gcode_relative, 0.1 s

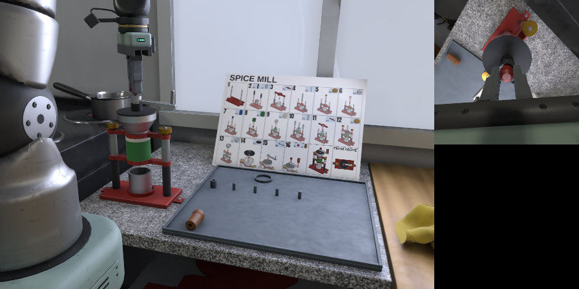R 489 78 274, -1 1 -100, 71 70 0, 19. Camera -289 -352 414, 91 27 -30, 29 -96 1

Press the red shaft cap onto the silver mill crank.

G91 G1 X0.0 Y0.1 Z-2.9 A0.0 B0.0 C0.0 S0.3
